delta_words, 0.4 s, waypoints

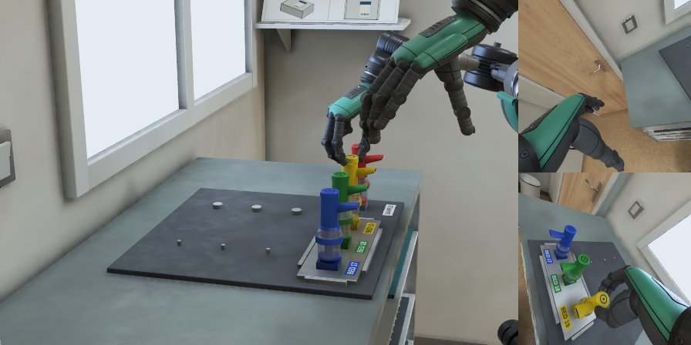R 166 395 1460, 0 100 -1, -93 -1 -37, 23, tips 15 28 124, 24 66 125, 6 66 125, -10 43 56, -22 42 51. L 184 217 926, 1 100 0, 99 -1 11, 96, tips 15 12 123, 21 -106 124, 4 -106 125, -13 -107 122, -28 -104 102. Base. Camera 553, 0 28 96, 100 2 0

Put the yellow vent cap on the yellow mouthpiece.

R down 1 tipaway 0 open 6t500497500i500503500m500503500r500500500l500500500 L right 0 B500500500
